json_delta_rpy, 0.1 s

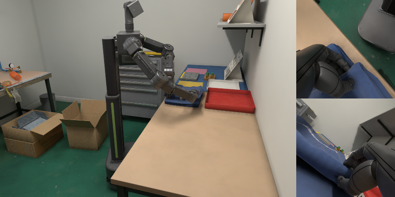R 531 -124 861, 22 60 -77, 26 72 64, 10, tips 14 32 102, 17 54 104, 3 56 104, -11 55 102, -23 56 92. L 343 -46 863, 22 61 -76, 26 72 65, 13, tips 14 -30 102, 17 -54 104, 3 -58 104, -11 -56 102, -23 -58 92. Base. Camera 139 -1720 1496, 2 93 -37, 100 -3 -2

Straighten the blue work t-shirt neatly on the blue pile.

{"right": {"position": {"x": 1.1, "y": 0.9, "z": -0.1}, "grip": 0.00}, "left": {"position": {"x": 0.4, "y": 0.9, "z": -0.5}, "grip": 0.00, "thumb": {"thumb_x": -0.1, "thumb_y": -1.4, "thumb_z": -0.6}, "index": {"index_x": 0.0, "index_y": 1.7, "index_z": -0.3}, "middle": {"middle_x": 0.0, "middle_y": 1.3, "middle_z": -0.9}, "ring": {"ring_x": 0.0, "ring_y": 0.9, "ring_z": 0.0}, "little": {"little_x": 0.0, "little_y": 1.7, "little_z": 0.0}}}
